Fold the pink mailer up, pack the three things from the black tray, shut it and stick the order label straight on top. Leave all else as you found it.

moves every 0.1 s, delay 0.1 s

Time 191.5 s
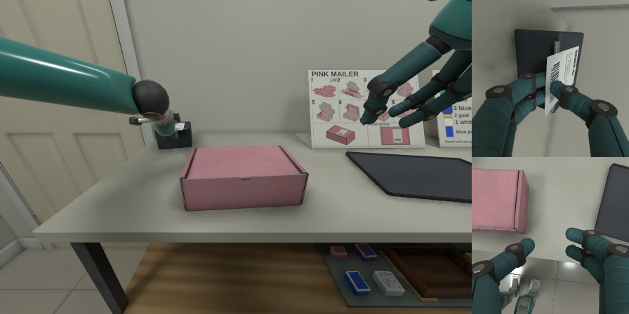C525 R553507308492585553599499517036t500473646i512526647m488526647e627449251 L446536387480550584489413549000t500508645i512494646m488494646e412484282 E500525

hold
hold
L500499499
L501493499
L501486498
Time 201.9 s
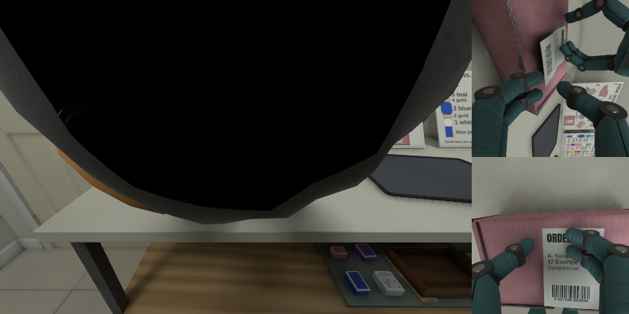C525 R499531342489598513599510507036t500473646i512526647m488526646e566467290 L509526310515550585508413549016t500516645i512484647m488484646e445456290 E500525

R499492500 L478493498500497500500e485491499
R500489489 L463489500500495500500e473485497
R501491477t500499500m500499499 L452487503500494500500e462484495
R501500476m500491498 L447490506499493500500e456486492
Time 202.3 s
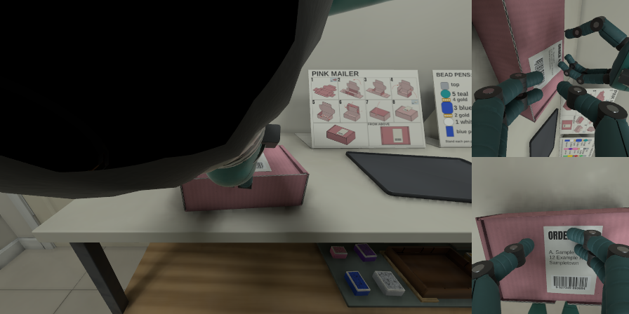C525 R499527337488598514599511507044t500472646i512527647m488538649e569464289 L494521310509550586505413549016t500516645i512484647m488484646e434450288 E500525

R501507483m500490498 L447494510499492500500e455489490
R501510492m500493498 L449495514500491500500e458490487
R501514497m500496499 L454499514500491500500e463493487
R500511500499499500500 L464500512500492500500
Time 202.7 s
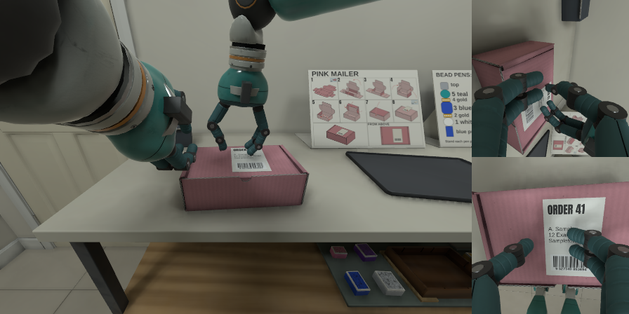C525 R500531332488598514599511507040t500471646i512527647m488529647e572466289 L472519315499550587498413550016t500516645i512484647m488484646e415446283 E500525

R500507500 L474501508500494501500
R499500500 L486501505500496501500
R499493498
R500490488
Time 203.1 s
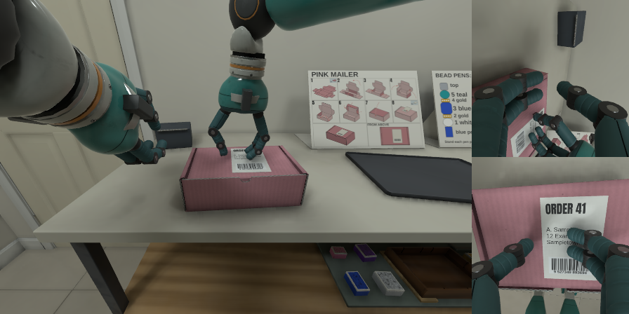C525 R500531332488598513599511508039t500471646i512527647m488528647e572465289 L465519317493550586496413550016t500516645i512484647m488484646e410446281 E500525

R502491477
R502499476
R501506482
R501512491
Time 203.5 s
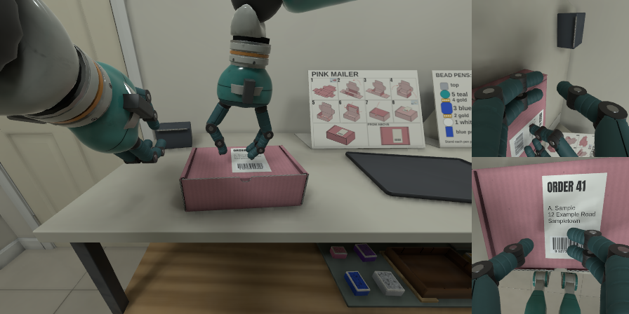C525 R500528324488598514599511508039t500471646i512527647m488528647e577464288 L465518318493550586496413550016t500516645i512484647m488484646e410446281 E500525

R501513497
R500510499
R500508499
hold
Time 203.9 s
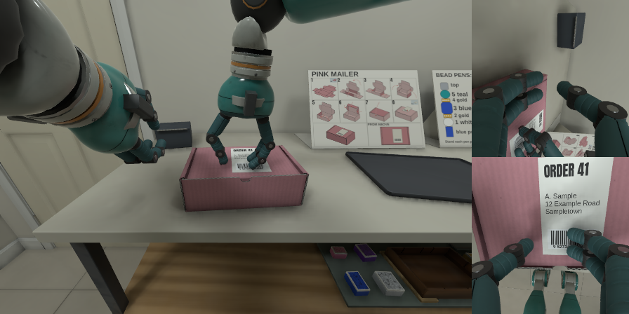C525 R500532323488598514599511508039t500471646i512527647m488527646e577466288 L465519318493550586496413550016t500516645i512484647m488484646e410446281 E500525

R499508499m500501501
hold
hold
Rm500501502
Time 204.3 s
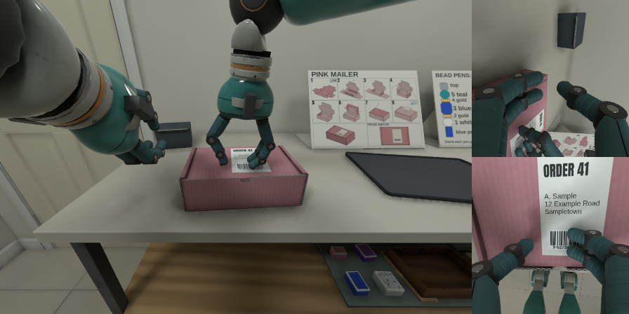C525 R500532323489598513599510508039t500471646i512527647m488527645e576466288 L465519318493550586496413550016t500516645i512484647m488484646e410446281 E500525

Rm500501503
Rm500502503
hold
Rm500502503 L499500500
L499499500
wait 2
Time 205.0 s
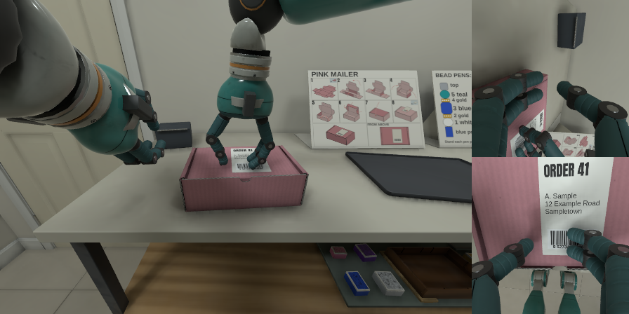C525 R500532323489598513599510508039t500471646i512527647m488527646e576465288 L464519317493550586496413550016t500516645i512484647m488484646e410446281 E500525

hold
R500499500t500492500i500508500m500512503 L497498501t500509500i500492500m500492500
R499488499t500484500i500517500m500523502 L494497502t500518500i500483500m500483500
R500473498t500481500i500519500m500530500 L491495502t500524500i500477500m500477500
R502463496m500516498 L490493502
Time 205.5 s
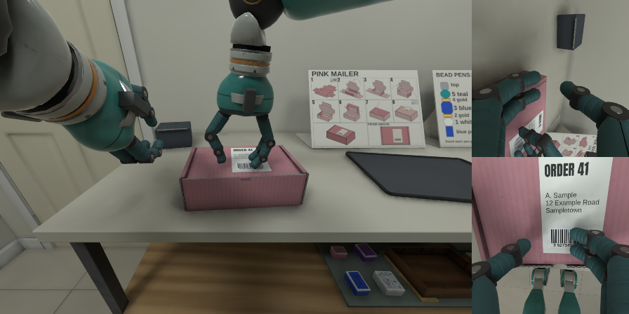C525 R500526322489598513599510508067t500458646i512540647m488546649e577462288 L462517318493550586496413550044t500531645i512470647m488471647e407444279 E500525

R514472494500501501500m500503498 L489493502e488490491
R528486493499501501500 L489494502t500504500e488491491
R542491492i500502500 L489495503e487493491
R551488490m500498500e547489480 L489494503e487494490
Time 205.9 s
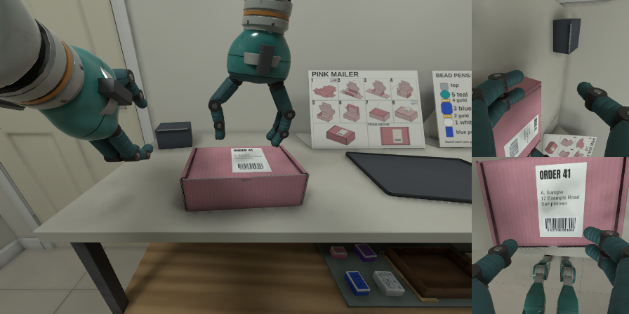C525 R509517320488598513599511507079t500452646i512547647m488549647e589457284 L458515319493550586496413550064t500541645i512460647m488460646e402441275 E500525

R554486489e548488475 L489494502e487494489
R553486489e545489472 L489494502e487494489
R545490490 L490496502e489495491
R534493493 L493497502
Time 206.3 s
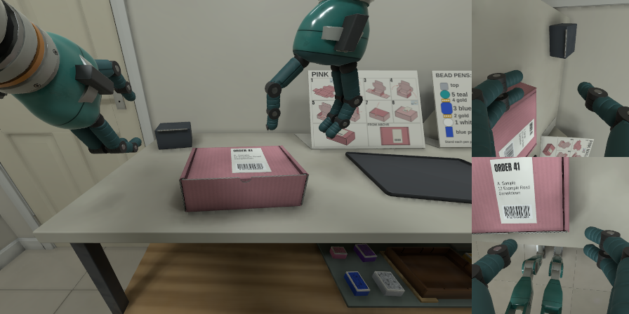C525 R534511315488598514599511508080t500451646i512548647m488548647e608453273 L453512320493550586496413550064t500542645i512460647m488460646e397439271 E500525

R519496497 L496498502
R506499499
hold
hold
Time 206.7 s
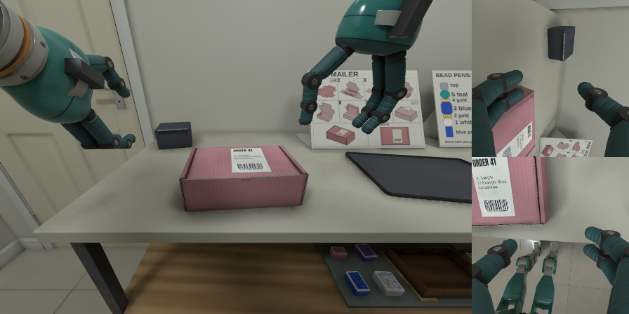C525 R539510314488598513599511508080t500451646i512548647m488548647e612452270 L452511320493550586496413550064t500542645i512460647m488460646e396438270 E500525

hold
hold
L500501499
hold
hold
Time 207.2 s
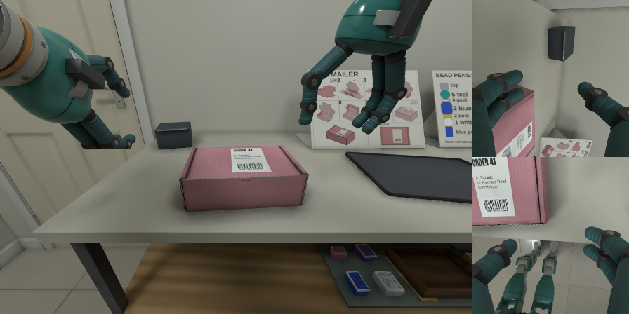C525 R539510314488598513599511508080t500451646i512548647m488548647e611452270 L452511320493550586496413550064t500542645i512460647m488460646e396438270 E500525

hold
hold
hold
hold
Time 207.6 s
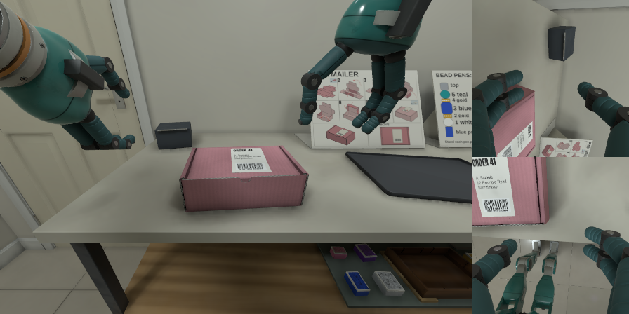C525 R539510314488598513599511508080t500451646i512548647m488548647e611452270 L452511320493550586496413550064t500542645i512460647m488460646e396438270 E500525

hold
hold
hold
hold
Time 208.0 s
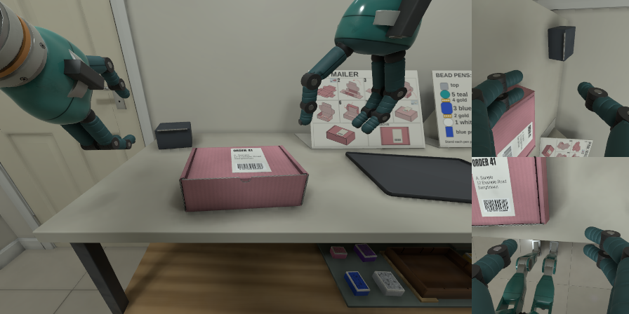C525 R539510314488598513599511508080t500451646i512548647m488548647e611452270 L452511320493550586496413550064t500542645i512460647m488460646e396438270 E500525

done
